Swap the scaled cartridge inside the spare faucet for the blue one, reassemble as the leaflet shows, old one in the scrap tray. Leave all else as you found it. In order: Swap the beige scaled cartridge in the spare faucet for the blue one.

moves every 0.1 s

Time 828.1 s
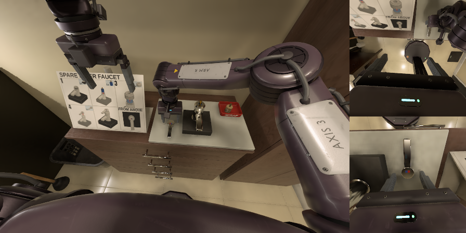C551 R496630348500600500400500501065e552535304 L456557324500600500599500487110e409491263

R501514501e498514503
R501518500e499519504
R501516499e499516503
R501508499e497510502
R501502498e497505501
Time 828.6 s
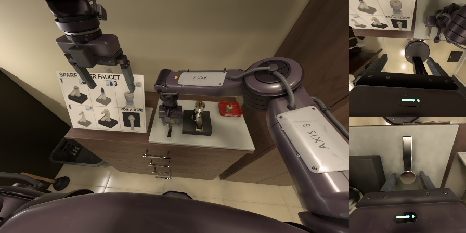C551 R496638349500600500400500501065e552542306 L456557324500600500599500487110e409491263

Re498501500
hold
hold
R501499499500500500460
R501499499500500500460
R501499499500500500460
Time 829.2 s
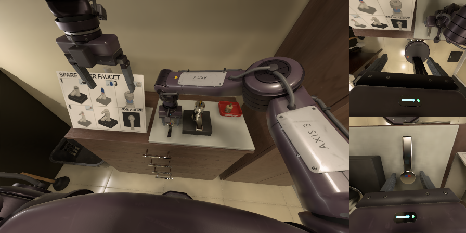C551 R496637348500600500400500501065e552542306 L456557324500600500599500487110e409491263

hold
hold
R500499499500500500460
R500499499500500500490
R501499498500500500490
R501498498500500500490
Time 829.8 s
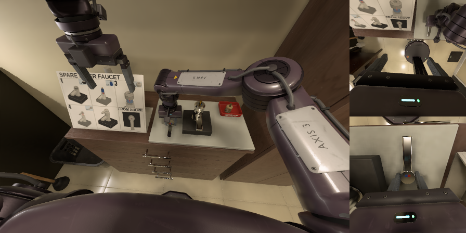C551 R496637349500600500400500501040e551542306 L456557324500600500599500487110e409491263

R501493498
R501484499
R501471499
R501460498
R502452498
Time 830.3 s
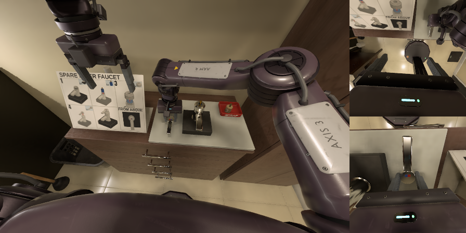C551 R496626349500600500400500502040e553536304 L456557324500600500599500487110e409491263

R503449499e498469490
R507450500e499464486
R514452500e503466485
R526458501e511469485
R536465503e519476487
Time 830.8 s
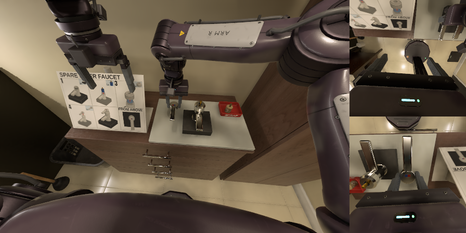C551 R502600349500600500400500501040e556517297 L456557324500600500599500487110e409491263

R544476504e524482488
R548486504e525485488
R547494504500499500500e525491490
R543499504e523497494
R532500503e516500497
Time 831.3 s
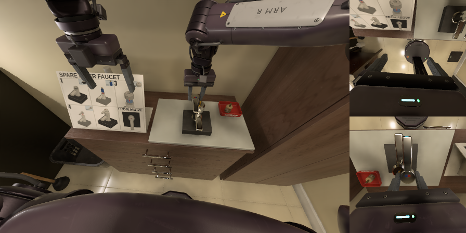C551 R526593352500600500400500500040e571510291 L456557324500600500599500487110e409491263

R520500501e509500498
R509500499
hold
hold
hold
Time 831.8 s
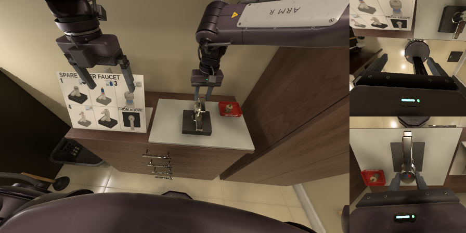C551 R531594353500600500400500501040e574510290 L456557324500600500599500487110e409491263

R501504499
R501509500
R501511500
R501510499
R500509498
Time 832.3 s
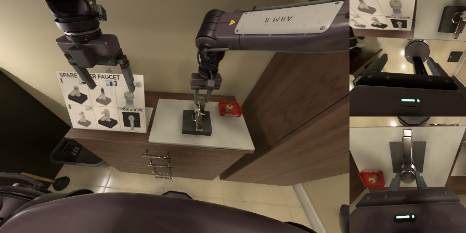C551 R531598353500600500400500501040e574512292 L456557324500600500599500487110e409491263

R500509498
R501508498
R501510498
hold
hold
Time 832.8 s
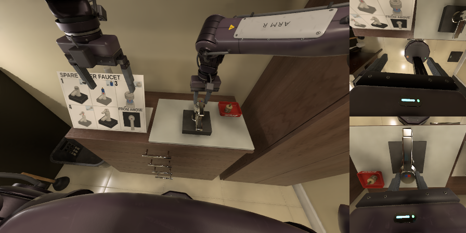C551 R531600354500600501400500501040e575514294 L456557324500600500599500487110e409491264

R501504498
R501499498
R501498498
hold
hold
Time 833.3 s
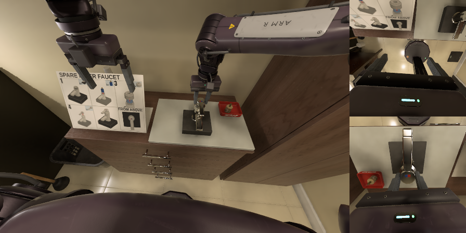C551 R531600353500600500400500500040e575513292 L456557324500600500599500487110e409491263

hold
R501498498500500500540
hold
hold
hold
hold
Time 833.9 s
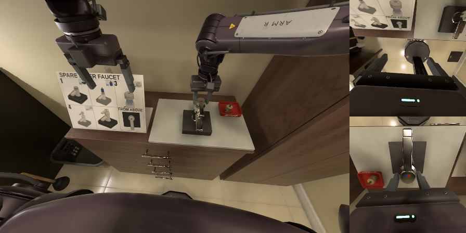C551 R531600353500600500400500501055e575513292 L456557324500600500599500487110e409491263

hold
hold
hold
R500499499
R500494499
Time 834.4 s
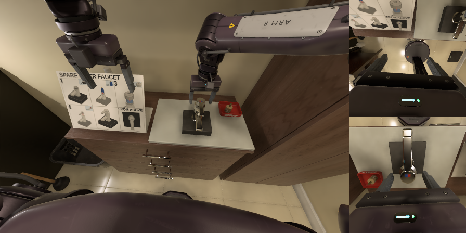C551 R531599353500600500400500501080e575513292 L456557324500600500599500487110e409491263

R501486498
R501475497
R502466493e494484489
R504467480e505481483
R508475466e518483479
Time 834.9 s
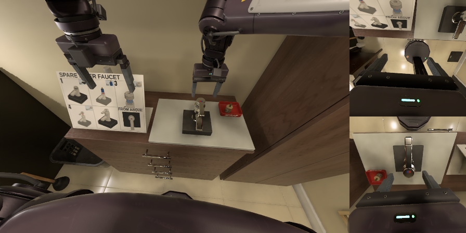C551 R532585347500600500400500501080e576506287 L456557324500600500599500487110e409491263

R510485457e525484474
R511494454e527488474
R510498455e527495478
R508499460e524499483
R505500471
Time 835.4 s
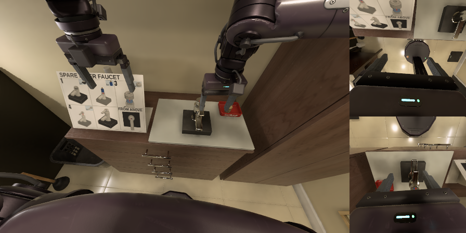C551 R537582325500600501400500500080e590501274 L456557324500600500599500487110e409491264

R503500482
R502500491
hold
hold
hold
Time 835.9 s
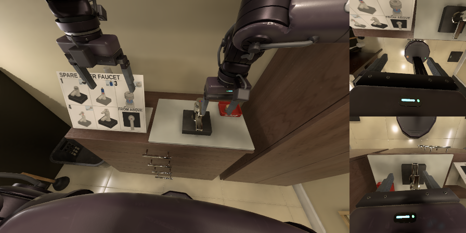C551 R537582322500600500400500501080e593501272 L456557324500600500599500487110e409491264

hold
hold
hold
hold
hold
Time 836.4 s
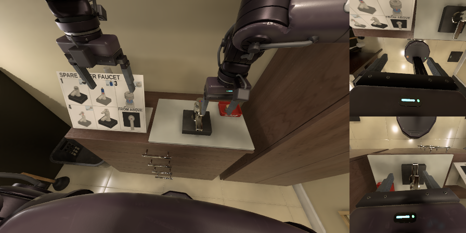C551 R537582322500600500400500501080e593501272 L456557324500600500599500487110e409491264

done
